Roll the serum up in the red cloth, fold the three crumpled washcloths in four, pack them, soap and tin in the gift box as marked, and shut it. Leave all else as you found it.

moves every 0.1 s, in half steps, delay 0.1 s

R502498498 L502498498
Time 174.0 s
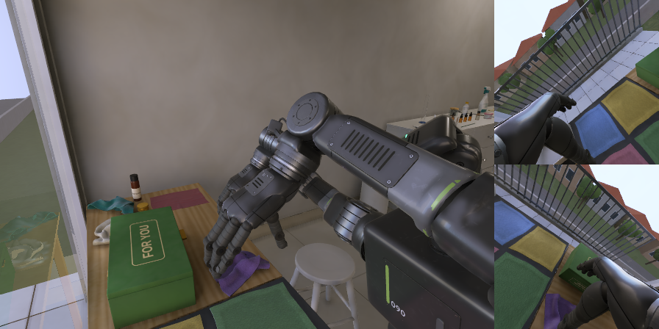C520 R496605436501600500407500463096t515488623i521606624m504606625r487607622l472604602e552607493 L499572348500600500593500537096t515512623i521394624m504394625r487393622l472396602e559540288

R491492520500508500500
R470482555500522500500
R459476580500532500500
R455476586500534500500
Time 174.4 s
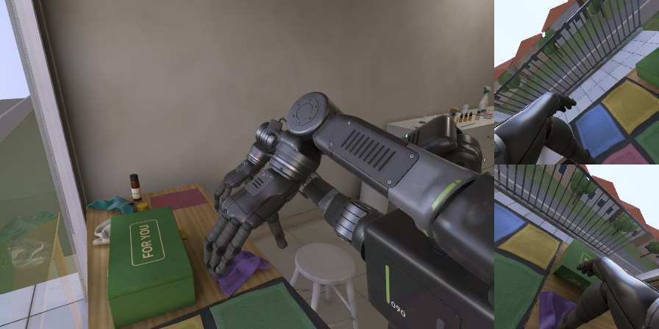C520 R490602446501600499403501476096t515488623i521606624m504606625r487607622l472604602e552607493 L499572348500600500593500537096t515512623i521394624m504394625r487393622l472396602e559540288

R455476586502534502500
R455474586502536502500
R455474586502536500500e486486499
R455474586502534500500e484484497
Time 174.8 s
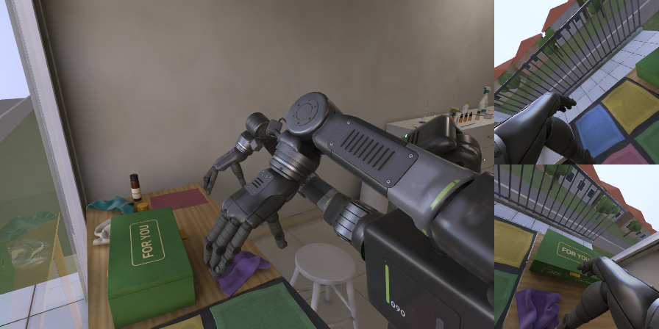C520 R480597464501600499400501501096t515488623i521606624m504606625r487607622l472604602e549605493 L499572348500600500593500537096t515512623i521394624m504394625r487393622l472396602e559540288

R455476586502534502500
R455476586502534502500
R453474586502534500500
R455474584502534500500
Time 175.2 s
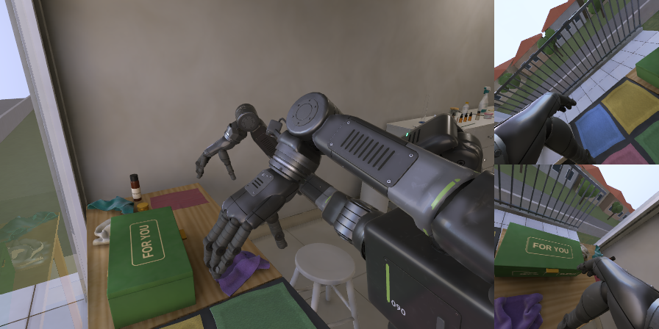C520 R470593483501600499403501526096t515488623i521606624m504606625r487607622l472604602e544601491 L498572348500600500593500537096t515512623i521394624m504394625r487393622l472396602e559540288

R455474584502536502500
R455474586502536502500
R455474586502534502500
R455474586502534502500
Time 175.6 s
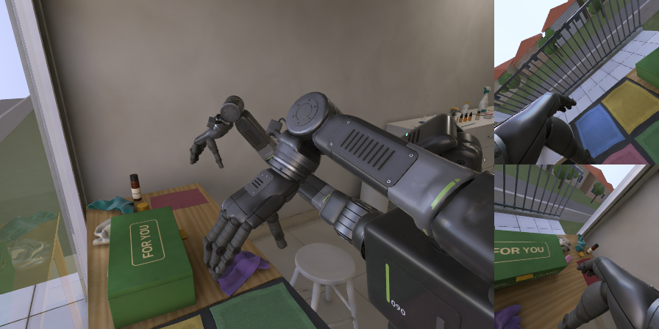C520 R460588501501600499413501550096t515488623i521606624m504606625r487607622l472604602e535596488 L498572348500600500593500537096t515512623i521394624m504394625r487393622l472396602e559540288

R466480563502526502500
R485488529e476490489
hold
hold
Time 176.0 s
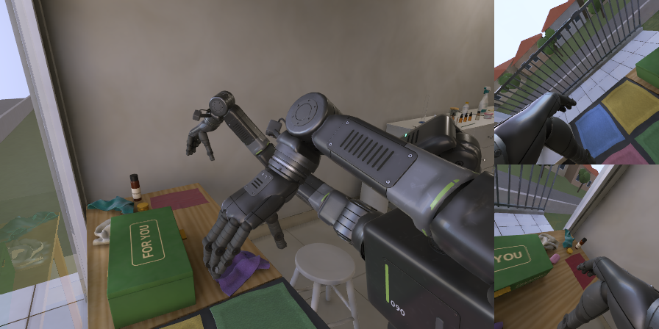C520 R455586510500600499419501559096t515488623i521606624m504606625r487607622l472604602e529592485 L498572348500600500593500537096t515512623i521394624m504394625r487393622l472396602e559540288

R508496500502502500500
R531502517506512496500
R553508536512524492500
R566512545514530487500
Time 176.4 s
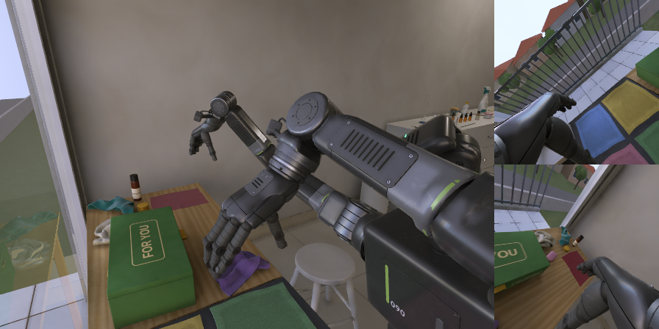C520 R461587514503600504425500566096t515488623i521606624m504606625r487607622l472604602e532594486 L498572348500600500593500537096t515512623i521394624m504394625r487393622l472396602e559540288

R568512547514530487500
R568510545512530488500
R568510545512530488500
R566512545514528487500
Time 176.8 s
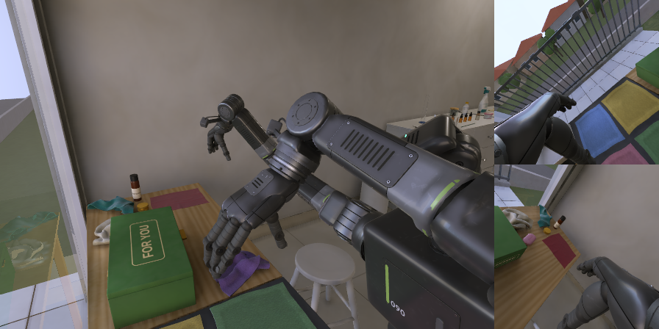C520 R476590525514598511442499581096t515488623i521606624m504606625r487607622l472604602e537598489 L498572348500600500593500537096t515512623i521394624m504394625r487393622l472396602e559540288

R566514545514528487500
R562512544512528490500e524510509
R556510540512526490500e530500511 Le500498504
R556508538512524490500e536496511
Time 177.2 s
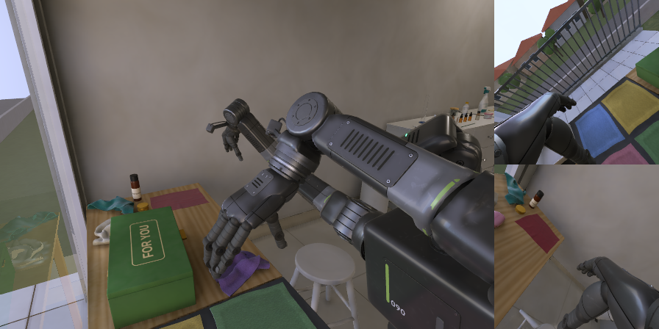C520 R488593534524596515459496591096t515488623i521606624m504606625r487607622l472604602e543600491 L499571348500600500593500537096t515512623i521394624m504394625r487393622l472396602e559540288

R564510546514528487500e538496508
R568510547514530487500
R566512547514530487500
R566512547514530487500
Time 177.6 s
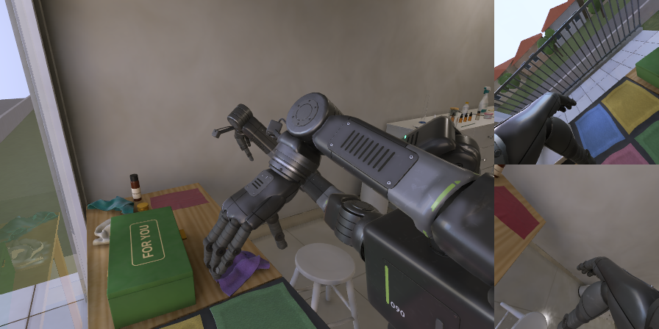C520 R502596545536591518479489597096t515488623i521606624m504606625r487607622l472604602e550600493 L499572348500600500593500537096t515512623i521394624m504394625r487393622l472396602e559540288

R566512547514528487500e514514505
R568514547514530487500e508524502
R566514547512530488500e504522500
R566514547514530487500e500518502
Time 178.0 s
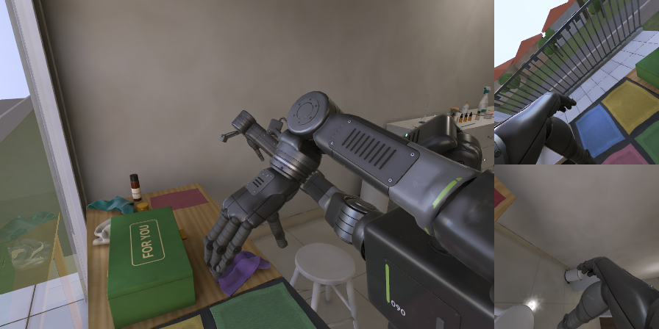C520 R517599555549586517499481598096t515488623i521606624m504606625r487607622l472604602e553604493 L499572348500600500593500537096t515512623i521394624m504394625r487393622l472396602e559540288

R564512546514528487500e502516502
R566514547514530487500e500516500
R566514547514530487500e492512496 Le498500506
R551508536510522490500e490510494
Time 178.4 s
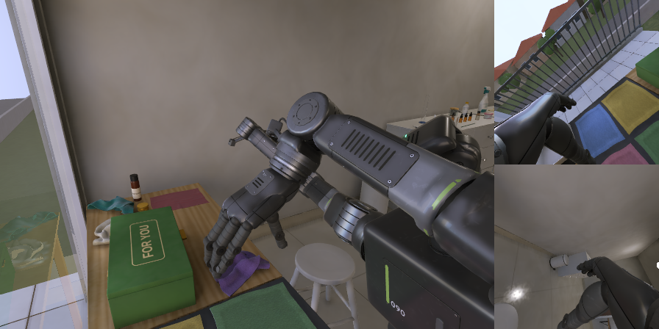C520 R531602566559579513519471594096t515488623i521606624m504606625r487607622l472604602e552607493 L499572348500600500593500537096t515512623i521394624m504394625r487393622l472396602e559540288

R525502517506510496500
hold
hold
hold
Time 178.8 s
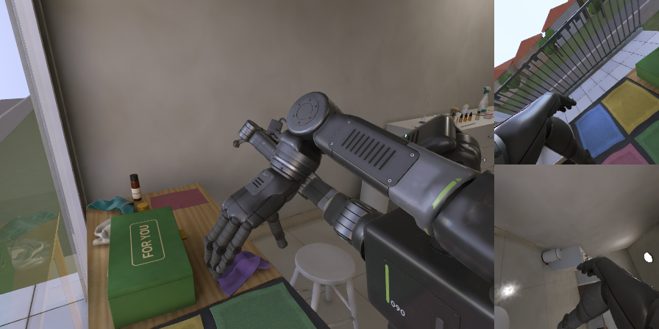C520 R534603568561578512522468592096t515488623i521606624m504606625r487607622l472604602e552608493 L499572348500600500593500537096t515512623i521394624m504394625r487393622l472396602e559540288

hold
hold
R502496496
R502494496
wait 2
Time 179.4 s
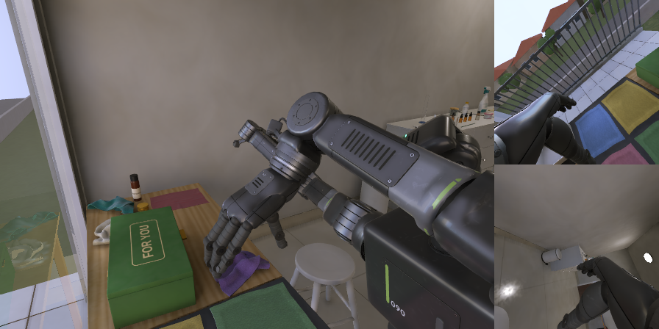C520 R534602568561578512522468592096t515488623i521606624m504606625r487607622l472604602e552608493 L499572348500600500593500537096t515512623i521394624m504394625r487393622l472396602e559540288

hold
R520514503500510506500
R540532510500520510500
R551542514501526514500
R549540512501526514500
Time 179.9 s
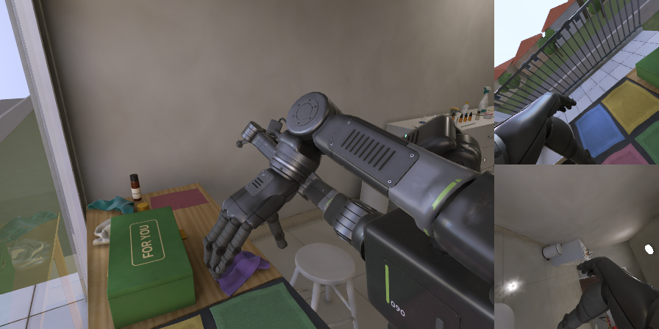C520 R541609570557582505535470589096t515488623i521606624m504606625r487607622l472604602e553609493 L499572348500600500593500537096t515512623i521394624m504394625r487393622l472396602e559540288

R548538510500526512500
R548538510500526512500
R547538512501524514500
R544536510502524512500
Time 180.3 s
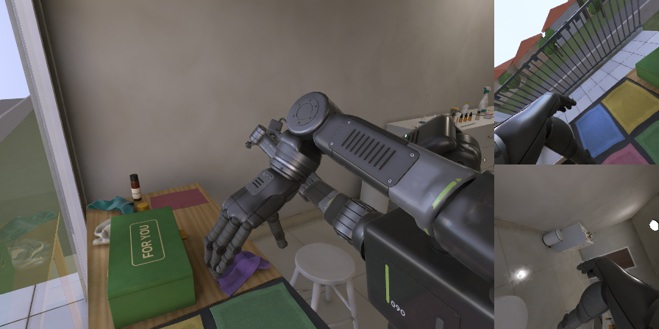C520 R550618572549587495554475580096t515488623i521606624m504606625r487607622l472604602e553610493 L499572348500600500593500537096t515512623i521394624m504394625r487393622l472396602e559540288

R528522505502514508500
R510506500500506502500
hold
R500496496
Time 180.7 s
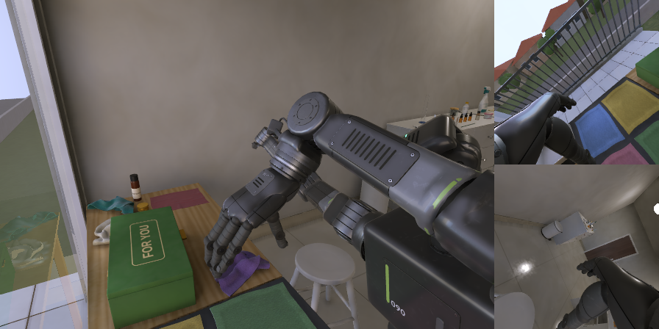C520 R554621573546589492560476576096t515488623i521606624m504606625r487607622l472604602e553610493 L499572348500600500593500537096t515512623i521394624m504394625r487393622l472396602e559540288

B499500501
B494498507
B483493519
B470488533
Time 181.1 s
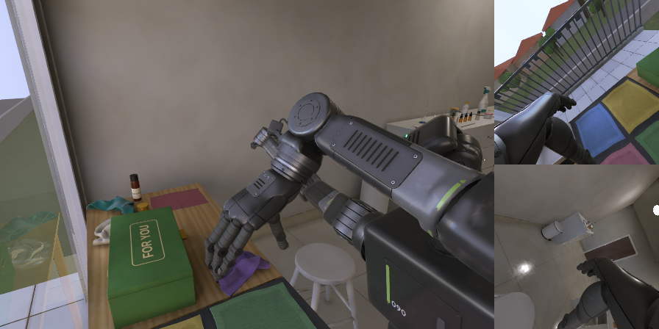C520 R550620573546588493558475577096t515488623i521606624m504606625r487607622l472604602e553610494 L501572347500600500592499539096t515512623i521394624m504394625r487393622l472396602e563540289

B459484546
B451480554
B446477561
B442476565
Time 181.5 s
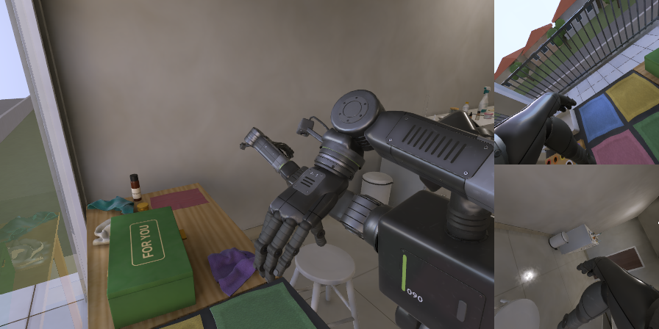C520 R535621578547589500545476586096t515488623i521606624m504606625r487607622l472604602e549610500 L522571347500600500585500553096t515512623i521394624m504394625r487393622l472396602e592540299

B443476565
B445476563
B450478558
B457482549
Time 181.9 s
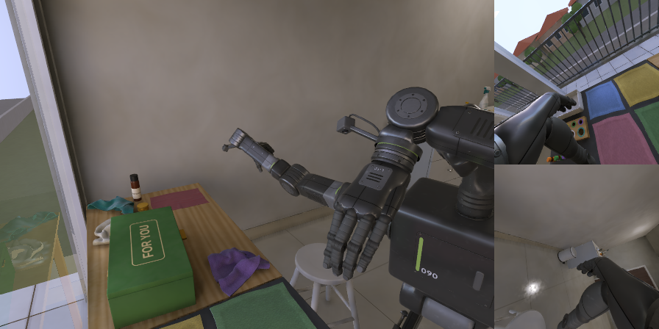C520 R514621581546589509528476593096t515488623i521606624m504606625r487607622l472604602e542610505 L545571351500600500573500568096t515512623i521394624m504394625r487393622l472396602e623540317

B466487538
B478492525
B490496512
hold
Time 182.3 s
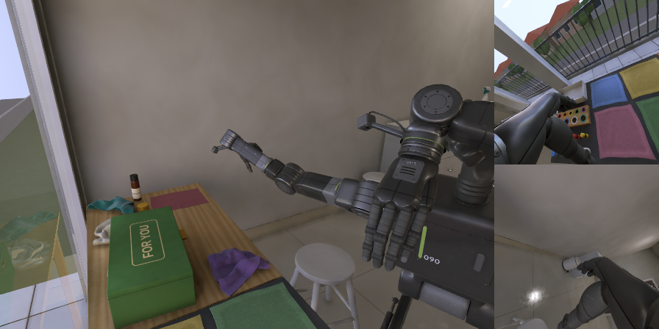C520 R505621580545588513520476595096t515488623i521606624m504606625r487607622l472604602e540610507 L555571354500600500567500574096t515512623i521394624m504394625r487393622l472396602e636540326

hold
hold
hold
hold
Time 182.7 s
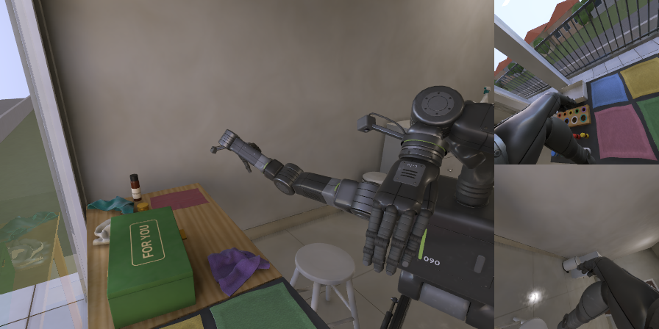C520 R504621579545588513520476595096t515488623i521606624m504606625r487607622l472604602e540610507 L554572353500600500567500574096t515512623i521394624m504394625r487393622l472396602e635540326

R502498500
hold
hold
hold
hold
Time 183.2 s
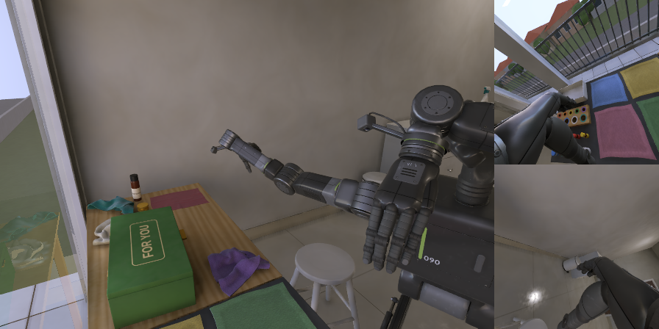C520 R504621580545588513520476595096t515488623i521606624m504606625r487607622l472604602e540610507 L555572353500600500567500574096t515512623i521394624m504394625r487393622l472396602e635540326

B498500500
B488500500
B474500500
B460500500
B450500500
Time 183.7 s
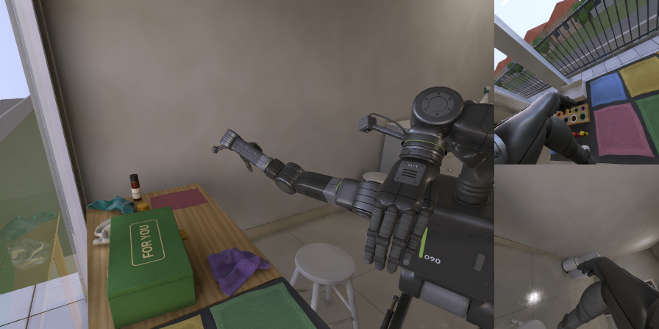C520 R508621584545588513520475595096t515488623i521606624m504606625r487607622l472604602e546610515 L558572357501600500567499574096t515512623i521394624m504394625r487393622l472396602e642540333

B445499500
B448499501
B455500501
B467500500
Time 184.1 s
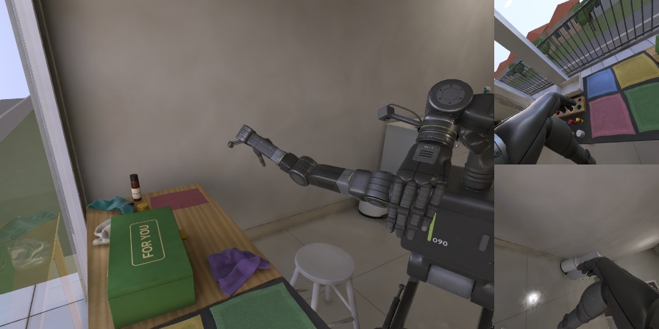C520 R525621603545589513520476595096t515488623i521606624m504606625r487607622l472604602e561610531 L576571377500600499567501574096t515512623i521394624m504394625r487393622l472396602e657540350

B481500500
hold
B500500500
B500500500
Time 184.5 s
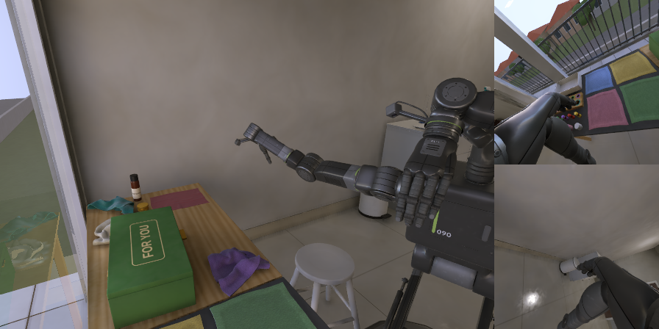C520 R529621607545589513520476595096t515488623i521606624m504606625r487607622l472604602e564610535 L580572381500600500567500574096t515512623i521394624m504394625r487393622l472396602e660540354

B497500500
B496500500
B495500500
B494500500
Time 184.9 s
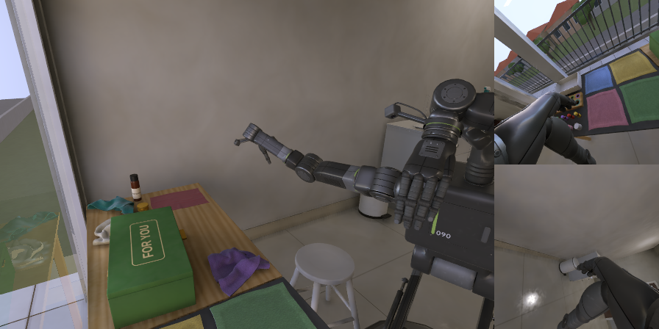C520 R530621608545588513520476595096t515488623i521606624m504606625r487607622l472604602e565610536 L580571382500600500567500574096t515512623i521394624m504394625r487393622l472396602e661540355

B493500500
B493500500
B493500500
B492500500
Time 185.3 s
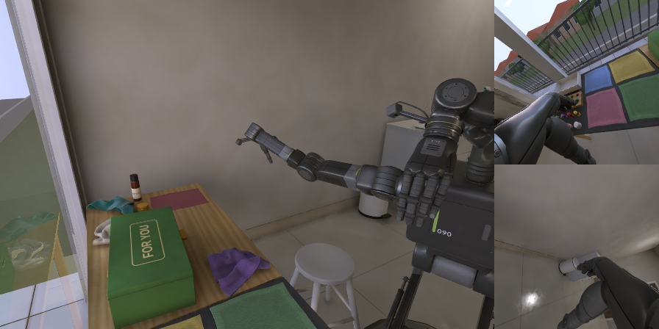C520 R532621610545588513520476595096t515488623i521606624m504606625r487607622l472604602e567610538 L582572384500600500567500574096t515512623i521394624m504394625r487393622l472396602e663540357

B491500500
B491500500
B490500500
B490500500
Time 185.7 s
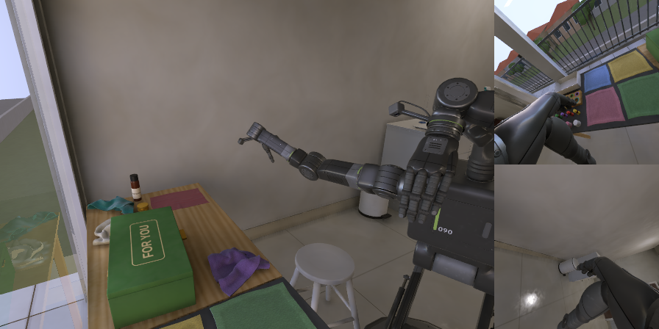C520 R534621613545588513520476595096t515488623i521606624m504606625r487607622l472604602e570610541 L585572387500600500567500574096t515512623i521394624m504394625r487393622l472396602e666540360

B489500500
B489500500
B489500500
B490500500
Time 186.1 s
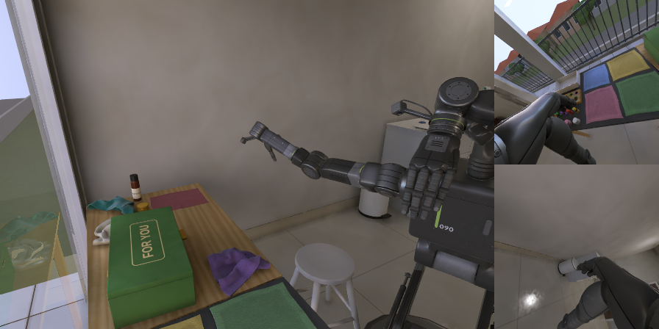C520 R537621616545588513520476595096t515488623i521606624m504606625r487607622l472604602e573610545 L588572390500600500567500574096t515512623i521394624m504394625r487393622l472396602e669540363

B490500500
B489500500
B489500500
B490499500
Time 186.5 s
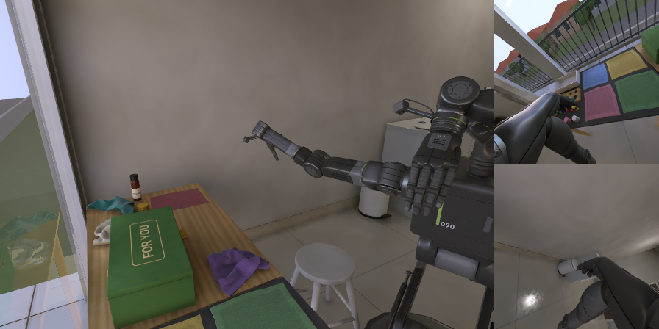C520 R540621620545588513520476595096t515488623i521606624m504606625r487607622l472604602e576610548 L591572394500600500567500574096t515512623i521394624m504394625r487393622l472396602e672540367

B491499500
B491500500
B491500500
B492500500
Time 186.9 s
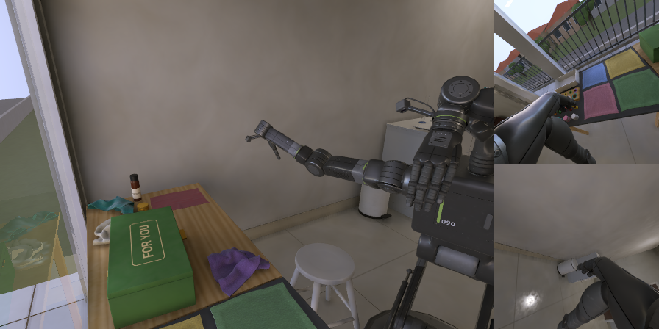C520 R543621623545588513520476595096t515488623i521606624m504606625r487607622l472604602e579610551 L593572397500600500567500574096t515512623i521394624m504394625r487393622l472396602e675540370

B492500501
B493500500
B494500500
B495500500
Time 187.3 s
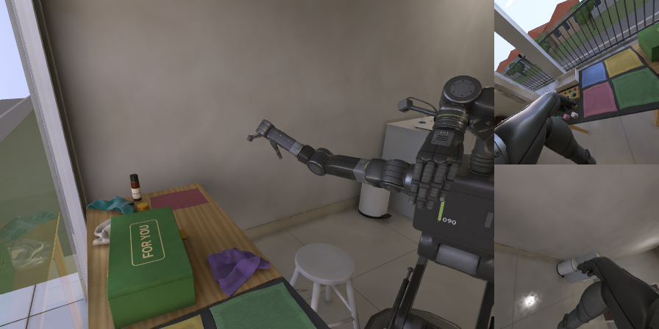C520 R545621626545588513520476595096t515488623i521606624m504606625r487607622l472604602e581610553 L596572399500600500567500574096t515512623i521394624m504394625r487393622l472396602e677540372

B495500500
B496500500
hold
B499500500
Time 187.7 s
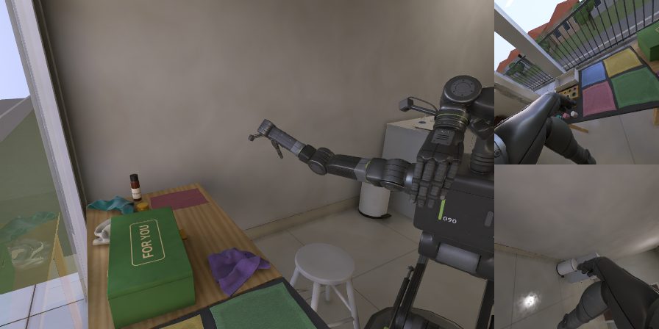C520 R546621627545588513520476595096t515488623i521606624m504606625r487607622l472604602e582610555 L597572401500600500567500574096t515512623i521394624m504394625r487393622l472396602e678540373

hold
hold
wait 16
B500498500
B498492500
